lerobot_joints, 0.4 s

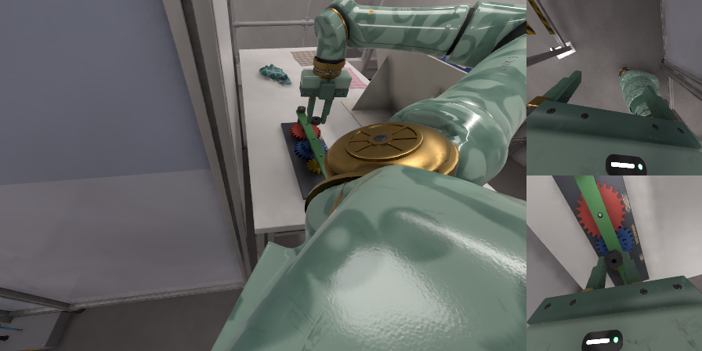R joints 78 125 -66 118 -110 105 -153, 237 -566 982, -1 -1 -100, -90 -43 1, 28. L joints 2 132 0 119 145 -73 44, 410 389 998, 0 0 -100, 0 -100 0, 110. Torso joints 246. Base. Head -62 48. Camera 143 -70 1278, 31 -59 -74, -88 -47 0
{"right_j1.pos": 77.6, "right_j2.pos": 125.4, "right_j3.pos": -66.2, "right_j4.pos": 118.2, "right_j5.pos": -110.0, "right_j6.pos": 105.4, "right_j7.pos": -153.2, "right_grip.pos": 26, "left_j1.pos": 2.1, "left_j2.pos": 131.8, "left_j3.pos": 0.3, "left_j4.pos": 118.6, "left_j5.pos": 144.6, "left_j6.pos": -73.4, "left_j7.pos": 44.4, "left_grip.pos": 100, "t1.pos": 246.3, "forward.pos": 0.0, "left.pos": 0.0, "turn_left.pos": 0.0, "pan.pos": -62.0, "tilt.pos": 48.0}

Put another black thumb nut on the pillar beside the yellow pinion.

{"right_j1.pos": 77.6, "right_j2.pos": 125.4, "right_j3.pos": -66.2, "right_j4.pos": 118.2, "right_j5.pos": -110.0, "right_j6.pos": 105.4, "right_j7.pos": -153.2, "right_grip.pos": 13, "left_j1.pos": 2.0, "left_j2.pos": 131.8, "left_j3.pos": 0.4, "left_j4.pos": 118.5, "left_j5.pos": 144.6, "left_j6.pos": -73.4, "left_j7.pos": 44.4, "left_grip.pos": 100, "t1.pos": 246.4, "forward.pos": -44.2, "left.pos": 67.5, "turn_left.pos": 0.0, "pan.pos": -62.0, "tilt.pos": 48.0}
